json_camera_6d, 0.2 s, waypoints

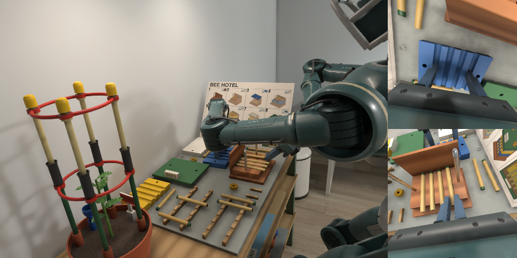R 287 106 1016, -54 58 62, 49 -38 78, 11. L 113 103 1129, 10 92 38, -44 38 -81, 64. Base. Camera 566, -11 -92 -37
{"right": {"position": [0.287, 0.106, 1.016], "rotation": [-0.690, -0.720, 0.075, 0.487, -0.385, 0.784], "gripper": 0.011}, "left": {"position": [0.113, 0.103, 1.129], "rotation": [0.892, 0.089, -0.444, -0.442, 0.380, -0.813], "gripper": 0.064}, "base": [0.000, 0.000, 0.000]}

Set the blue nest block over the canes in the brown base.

{"right": {"position": [0.305, 0.085, 1.008], "rotation": [-0.683, -0.726, 0.082, 0.492, -0.374, 0.786], "gripper": 0.018}, "left": {"position": [0.109, 0.066, 1.115], "rotation": [0.890, 0.089, -0.446, -0.445, 0.380, -0.811], "gripper": 0.054}, "base": [0.000, 0.000, 0.000]}
